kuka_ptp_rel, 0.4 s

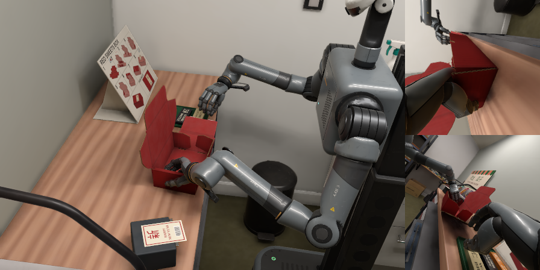R joints -2 40 11 100 108 -72 -70, 508 -287 68, 26 53 -81, 35 73 59, 30, tips 17 23 124, 26 70 125, 6 70 124, -15 71 121. L joints 4 24 -18 113 47 -53 -87, 587 132 36, 76 -2 -65, 3 100 0, 15, tips 16 -34 122, 25 -66 124, 6 -64 124, -14 -63 121. Torso joints 661. Base. Camera 389 1146 931, 8 -82 -56, -99 -14 6

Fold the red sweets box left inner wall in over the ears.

R: PTP_REL {A1 0.20, A2 2.09, A3 2.01, A4 3.18, A5 1.68, A6 0.84, A7 11.58}
R: GRIP(79.0)
R: SET_thumb({thumb_x -0.4, thumb_y -22.5, thumb_z 0.1})
R: SET_index({index_x 2.5, index_y 21.8, index_z 0.2})
R: SET_middle({middle_x 0.0, middle_y 22.3, middle_z 0.1})
R: SET_ring({ring_x -1.4, ring_y 21.6, ring_z 0.1})
L: PTP_REL {A1 2.41, A2 0.74, A3 1.10, A4 -2.31, A5 4.81, A6 -3.15, A7 -0.98}
L: GRIP(0.4)
L: SET_thumb({thumb_x 0.6, thumb_y -0.8, thumb_z -0.1})
L: SET_index({index_x 0.6, index_y 1.1, index_z -0.1})
L: SET_middle({middle_x 0.0, middle_y 1.7, middle_z -0.3})
